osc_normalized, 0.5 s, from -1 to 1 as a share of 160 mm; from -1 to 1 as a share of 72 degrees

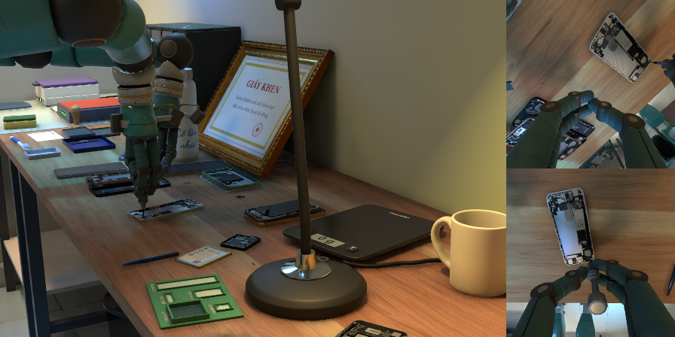R 514 -114 65, 0 0 -100, 7 -100 0, 4, tips 0 -11 145, 12 10 146, -12 11 145. L 581 20 57, -28 -12 -95, -70 -65 29, 0, tips 0 4 144, 12 -4 146, -12 -4 146. Base. Camera 172 -1256 391, 43 87 -25, 90 -45 -2

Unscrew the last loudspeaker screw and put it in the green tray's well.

[0.005, -0.001, 0.027, 0.000, 0.000, 0.000, 1.00, 0.000, 0.000, 0.000, 0.000, 0.000, 0.000, 0.000, 0.000, 0.000, 0.000, 0.000, 0.000, 0.000, 0.000, 0.000, 1.00, 0.000, 0.000, 0.000, 0.000, 0.000, 0.000, 0.000, 0.000, 0.000, 0.000, 0.000, 0.000]
